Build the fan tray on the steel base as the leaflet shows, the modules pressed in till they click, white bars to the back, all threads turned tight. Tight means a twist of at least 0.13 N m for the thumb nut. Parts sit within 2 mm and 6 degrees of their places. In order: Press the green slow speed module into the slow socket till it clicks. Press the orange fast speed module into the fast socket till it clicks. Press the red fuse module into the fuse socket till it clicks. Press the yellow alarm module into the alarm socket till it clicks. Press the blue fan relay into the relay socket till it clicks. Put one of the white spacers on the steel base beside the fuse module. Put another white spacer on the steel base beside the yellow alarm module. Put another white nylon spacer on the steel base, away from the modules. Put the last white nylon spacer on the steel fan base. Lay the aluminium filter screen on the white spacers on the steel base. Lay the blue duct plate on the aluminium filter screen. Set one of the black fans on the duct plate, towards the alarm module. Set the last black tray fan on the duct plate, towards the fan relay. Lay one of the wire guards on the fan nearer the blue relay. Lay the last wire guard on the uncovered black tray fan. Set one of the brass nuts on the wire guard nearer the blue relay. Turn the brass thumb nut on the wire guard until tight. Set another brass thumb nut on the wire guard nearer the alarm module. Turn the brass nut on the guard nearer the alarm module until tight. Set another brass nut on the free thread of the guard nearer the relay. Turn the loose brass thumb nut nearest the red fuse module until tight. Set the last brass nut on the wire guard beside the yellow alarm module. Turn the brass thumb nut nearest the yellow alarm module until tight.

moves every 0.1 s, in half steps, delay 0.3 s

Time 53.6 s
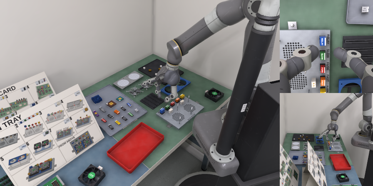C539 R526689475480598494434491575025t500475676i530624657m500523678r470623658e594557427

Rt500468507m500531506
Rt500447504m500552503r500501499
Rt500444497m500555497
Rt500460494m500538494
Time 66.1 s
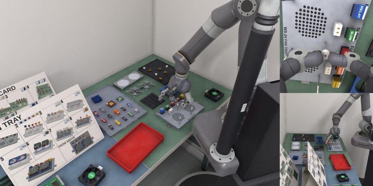C539 R546704479498600501422498563006t500483658i530595676m500513660r470597676e589558431

R500536500t500504498m500494497
R502532501t500501499m500498499e467510513
R502528501t500499500m500501500e471510511
R500516500t500498500m500502500e485506508
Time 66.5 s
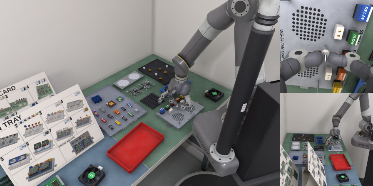C539 R546708479498600501422498563006t500483658i530595676m500513660r470597676e584559435

Rt500496500m500504500e498502504
R501500498t500498500
R500496500
R500474500m500502500
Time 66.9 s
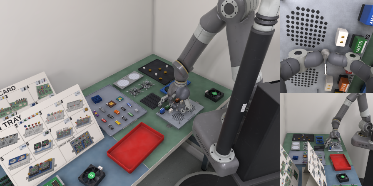C539 R546715479498600501422498563007t500482658i530595676m500513660r470597676e578561438

R499448502t500498500i500509496m500503500r500508496
R498424510500498500500i500519490r500516491
R491410524501494498500i500520488r500520487
R476422557503486499500i500516489r500517488
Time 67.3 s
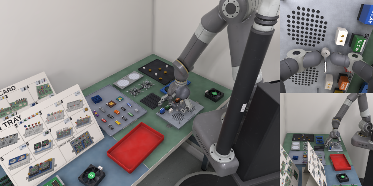C539 R546714479498600501422498563013t500480658i530595676m500516660r470597676e581561436

R464444587503480499500i500513490r500510492
R457466606502476496500i500509493r500508493
R456482612504474497500i500506495
R456494612503474499500
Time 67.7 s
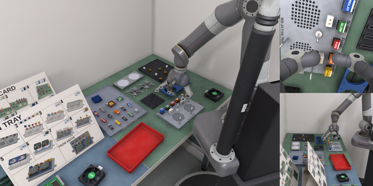C539 R544695485498600502419497558017t500479658i530615665m500519660r470616664e591558429

R456500612504474502500
R456506612504472502500r500501499
R457510610504472500500
R457516610506474501500e450548569
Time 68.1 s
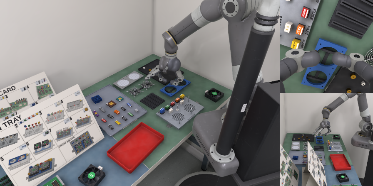C539 R534690509499600503409498541017t500478658i530624658m500519660r470624658e579562441

R455518609505474503500e456552570
R455520609505474503500
R457524610505474503500
R457526610505474503500
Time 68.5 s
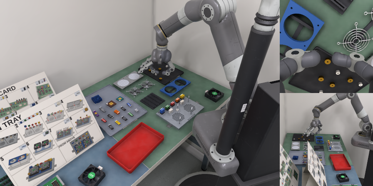C539 R525692534498600505402497521017t500478658i530624657m500519660r470625657e567572457

R456528608505474503500
R460530600505476503500
R462532595505478504500
R466530586505480504500
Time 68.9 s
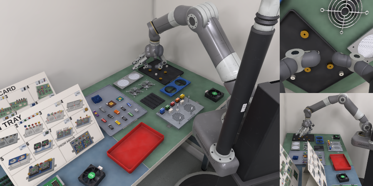C539 R515697559497600506400497500017t500478658i530625657m500519660r470625657e560587475

R470530574505482503500
R473530562504484502500
R480530548504488502500
R488526534504494502500
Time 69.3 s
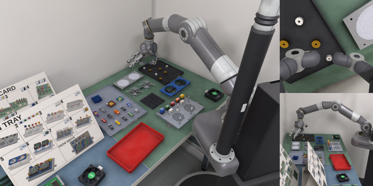C539 R507704580494600507402495483017t500478658i530625657m500519660r470625657e556608491

R492512516
hold
hold
hold
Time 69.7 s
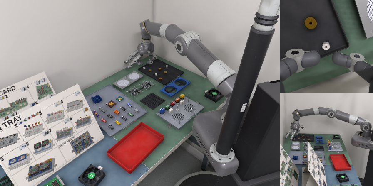C539 R503710591493599508404495474017t500478658i530625657m500519660r470625657e554628500

R500500500
R500504500500498500500
R500518500
R500530500
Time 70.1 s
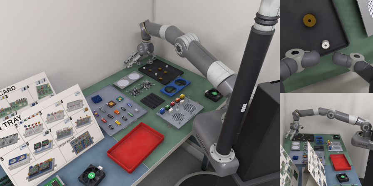C539 R502711592492599509404495474017t500478658i530625657m500519660r470625657e554629500

R500532500
R500526500t500505500m500495500
R500518500
R498508499t500505500m500495500
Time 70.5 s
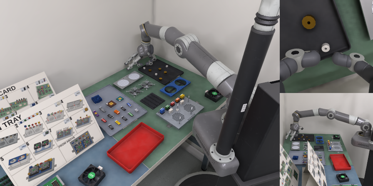C539 R502715592493599509404495473017t500478658i530625657m500519660r470625657e554631500

R498502499t500504500m500495500
Rt500503500m500495500
Rt500500499m500498499r500499501
Rt500501498i500495504m500495497r500495504
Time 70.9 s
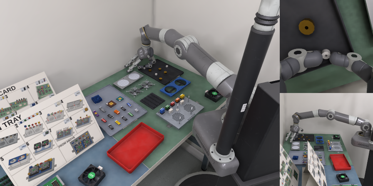C539 R502719592493599509404495473009t500482658i530625657m500515660r470625657e554633501

Ri500493506r500493506
Rt500504498i500493506m500494497r500492506
Rt500505498i500492506r500492506
R503498499i500492506m500493497r500492506
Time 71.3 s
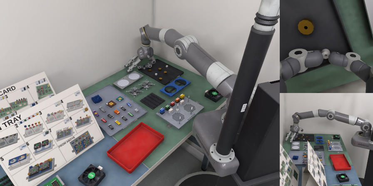C539 R502719592492599509404495473008t500482658i530624658m500513660r470623658e554633501

R503490499t500505497i500492506m500492496r500492505
R500478500t500505497i500492505r500492505
R500466500i500492505r500492505
R503454495500504500500i500493504r500492505
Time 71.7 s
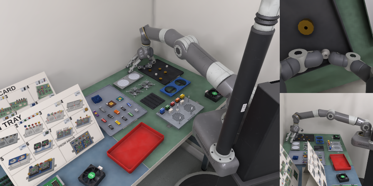C539 R502719592492599509404495473007t500483658i530614666m500513660r470614665e554632500

R512446484500512500500i500493504r500492504
R521444470500520500500i500494503r500491504
R527456455500528500500
R534468445500534500500i500496502r500496502e502404448
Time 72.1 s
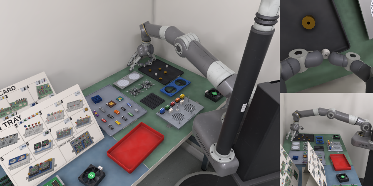C539 R502713592492599509404495473007t500483658i530606671m500513660r470605671e555628499

R543474436498540499500
R551476424498548499500i500496501
R557480416498554499500
R559482411498556499500
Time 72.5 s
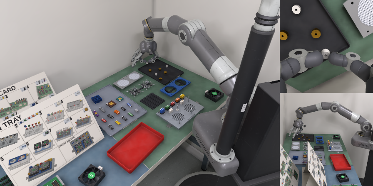C539 R508702582494599511400495494007t500483658i530599675m500513660r470596675e556607490

R558486408499556497500
R560488409499556497500
R559490411496558498500
R559492411496558498500e510456432
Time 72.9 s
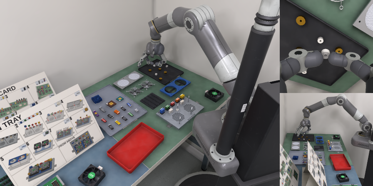C539 R518697567497599512404494529007t500483658i530595676m500513660r470595676e559587474

R559494411498558499500
R558494408498558499500
R560496409497558496500
R559496411497558496500
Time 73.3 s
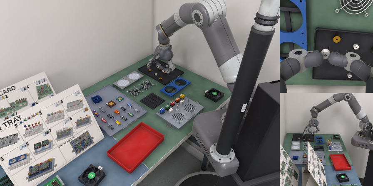C539 R534695544503599512430494571007t500483658i530595676m500513660r470595676e562574457

R559498411496556498500
R561500412498556499500
R560502413499556497500
R555504415497554496500
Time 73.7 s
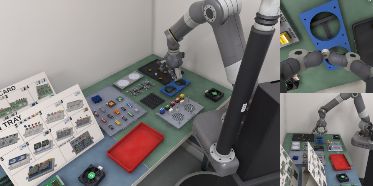C539 R547694523508599509469494595007t500483658i530595676m500513660r470595676e569566443

R546512429496546498500
R533520454498532499500
R518520475499518497500
R506510492
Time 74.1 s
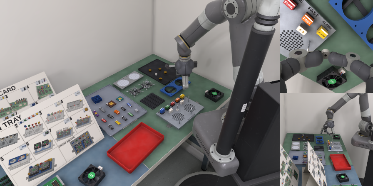C539 R560694503510599505512494599007t500483658i530595676m500513660r470595676e582560433

R501502498
hold
hold
R502510501
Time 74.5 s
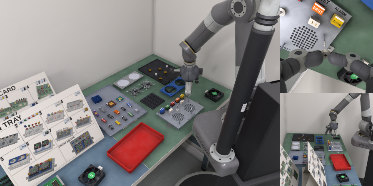C539 R564698496511599502528495596007t500483658i530595676m500513660r470595676e585559431

R503518499
R503518499
R500514500
R500510500
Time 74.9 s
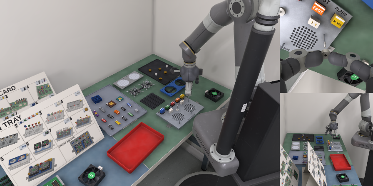C539 R565699496512599502527495596007t500483658i530595676m500513660r470595676e584559432

R500508500
R500506500
R500506500
R500506500
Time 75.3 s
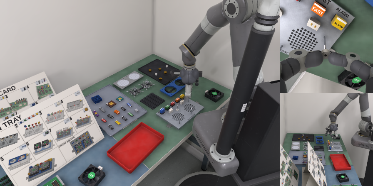C539 R565702496512599502528495596007t500483658i530595676m500513660r470595676e581560433

R500506500
hold
hold
hold
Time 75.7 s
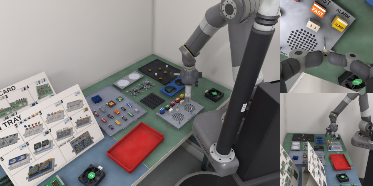C539 R565704496512599502527495596006t500483658i530595676m500513660r470595676e580560434

R500516500
R500532500
R500538500e459516516
R500538500t500504498m500494497
R500536500t500501499m500498499
